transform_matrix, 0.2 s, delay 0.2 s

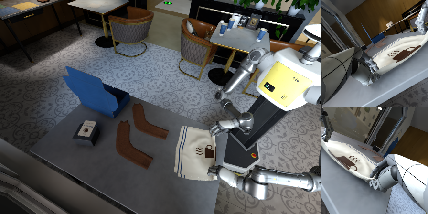R 514 -31 31, 41 -11 -90, 79 -44 42, 8, tips 17 40 133, 26 62 135, 7 65 135, -11 67 132. L 695 160 30, 14 -41 -90, -49 77 -42, 8, tips 17 -39 133, 24 -63 136, 7 -64 135, -11 -67 132. Base. Camera 1164 236 947, -37 -54 -76, -87 50 6
right matrix: 0.450 0.792 0.413 0.514 0.888 -0.444 -0.115 -0.031 0.093 0.419 -0.903 0.031; gripper: 0.008; thumb: 0.017 0.040 0.133; index: 0.026 0.062 0.135; middle: 0.007 0.065 0.135; ring: -0.011 0.067 0.132
left matrix: -0.862 -0.488 0.135 0.695 -0.498 0.765 -0.409 0.160 0.096 -0.420 -0.903 0.030; gripper: 0.008; thumb: 0.017 -0.039 0.133; index: 0.024 -0.063 0.136; middle: 0.007 -0.064 0.135; ring: -0.011 -0.067 0.132
base: 0.000 0.000 0.000

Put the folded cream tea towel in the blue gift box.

right matrix: 0.450 0.792 0.413 0.512 0.888 -0.445 -0.115 -0.029 0.093 0.419 -0.903 0.030; gripper: 0.029; thumb: 0.015 0.028 0.134; index: 0.025 0.073 0.135; middle: 0.006 0.073 0.135; ring: -0.011 0.073 0.131
left matrix: -0.862 -0.488 0.136 0.692 -0.497 0.765 -0.409 0.162 0.096 -0.420 -0.902 0.030; gripper: 0.029; thumb: 0.015 -0.028 0.134; index: 0.024 -0.074 0.135; middle: 0.007 -0.073 0.136; ring: -0.011 -0.074 0.132
